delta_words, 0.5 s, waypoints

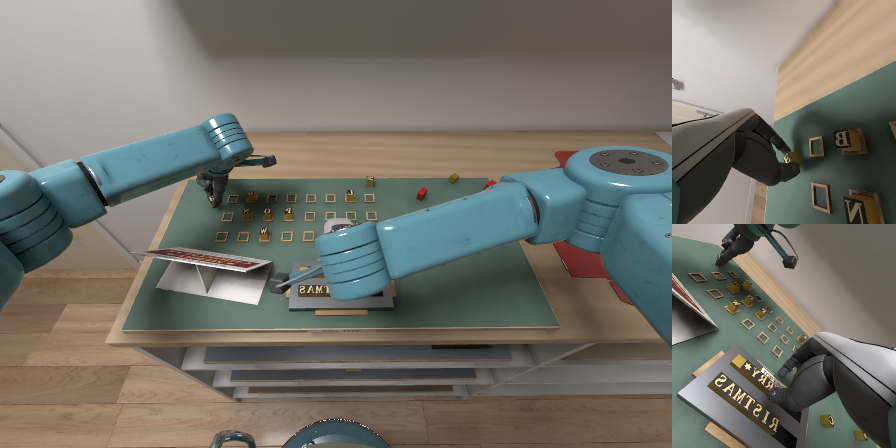R 3 451 267, 1 100 3, -1 -3 100, 11, tips 15 30 124, 15 66 126, 6 45 65. L -279 480 456, -24 95 -19, 62 0 -78, 6, tips 15 -32 124, 15 -61 126, 6 -44 74. Base. Head 0 52. Camera 520, 0 78 62, 100 0 0

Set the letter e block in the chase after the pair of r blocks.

R right 91 up 17 away 70 tipnear 1 ccw 17t500499500i500499499m500498506 L right 9 up 38 near 5 cw 6 close 6t500493498i501507498m500500496 B500500500 E499500
